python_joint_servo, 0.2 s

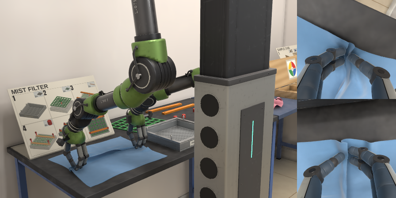R joints -38 -8 79 -36 -43 -121, 386 -36 18, 1 0 -100, -100 0 -1, 7, tips 0 -12 146, 12 12 147, -12 12 147. L joints 5 -17 87 -13 -31 -161, 385 259 17, 0 0 -100, 97 26 0, 6, tips 0 12 145, 12 -10 147, -12 -11 147. Torso joints 800. Base. Camera -708 883 559, 72 -65 -24, -68 -74 -3
right.servo_j([-0.669, -0.137, 1.381, -0.626, -0.758, -2.112])
right.gripper.move(0.007)
right.move_thumb(0.000, -0.012, 0.146)
right.move_index(0.012, 0.012, 0.147)
right.move_middle(-0.012, 0.012, 0.147)
left.servo_j([0.083, -0.292, 1.516, -0.223, -0.543, -2.811])
left.gripper.move(0.006)
left.move_thumb(0.000, 0.012, 0.145)
left.move_index(0.012, -0.010, 0.147)
left.move_middle(-0.012, -0.011, 0.147)
torso.move(0.800)
base.move(0.000, 0.000, 0.000)

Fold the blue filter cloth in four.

right.servo_j([-0.667, -0.136, 1.370, -0.626, -0.754, -2.112])
right.gripper.move(0.003)
right.move_thumb(0.000, -0.013, 0.146)
right.move_index(0.012, 0.008, 0.147)
right.move_middle(-0.012, 0.006, 0.147)
left.servo_j([0.083, -0.287, 1.501, -0.226, -0.538, -2.810])
left.gripper.move(0.000)
left.move_thumb(0.000, 0.008, 0.145)
left.move_index(0.012, -0.005, 0.147)
left.move_middle(-0.012, -0.006, 0.147)
base.move(0.000, 0.000, 0.001)
